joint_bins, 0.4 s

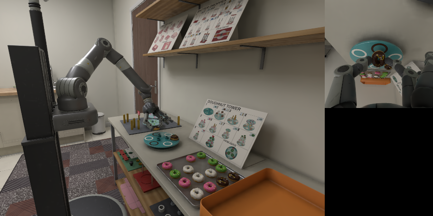R joints -54 49 -44 114 -9 41 2, 536 0 844, 4 -53 -85, 100 7 0, 34, tips 0 -30 175, 30 122 159, 0 27 178, -30 122 159. Torso joints 740. Base. Camera 52 -991 1246, 46 85 -24, 88 -48 0

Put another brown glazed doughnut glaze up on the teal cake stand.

133 138 134 125 134 121 133 55 128 128 128 128 128 128 128 128 128 128 128 128 128 128 128 128
